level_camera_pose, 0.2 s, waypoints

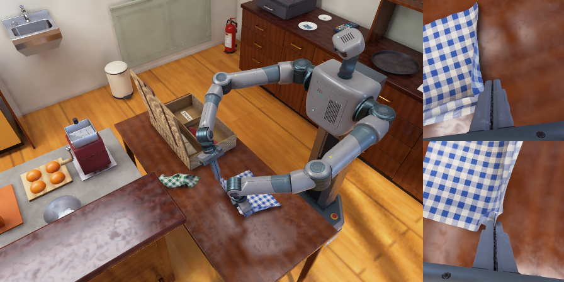R 18 1316 1019, 26 92 -30, -79 2 -61, 2. L 162 1315 805, 30 95 11, 36 0 -93, 1. Base. Camera 1403, -1 71 70, 100 1 0
R505829505526592470421502439002 L540829451530595511536500407001 B500500500

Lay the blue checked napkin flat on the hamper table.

R502834502525594476421506438000 L538833449527596511538500408000
